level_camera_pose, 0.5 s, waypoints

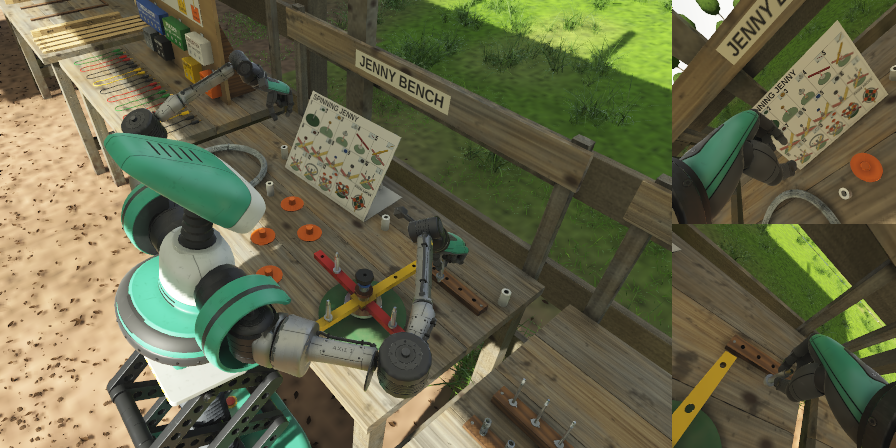R 281 936 875, 2 100 -1, 80 -1 61, 0, tips 15 37 124, 16 58 125, 7 44 65, -10 41 57, -21 41 52. L -171 785 1384, 1 100 2, -84 2 -54, 16, tips 15 -25 124, 15 -68 126, 7 -43 74, -10 -40 66, -21 -39 59. Base. Camera 1081, 0 67 74, 100 0 0
R570734469502600499580499561000t500500500i500500500m500500500r500500500l500500500 L457696596501600502416502446016t500500500i500500500m500500500r500500500l500500500 B500500500

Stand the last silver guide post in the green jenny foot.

R543727474501600499579500561000t501514495i502487495m500501498l500501499 Lr500500499
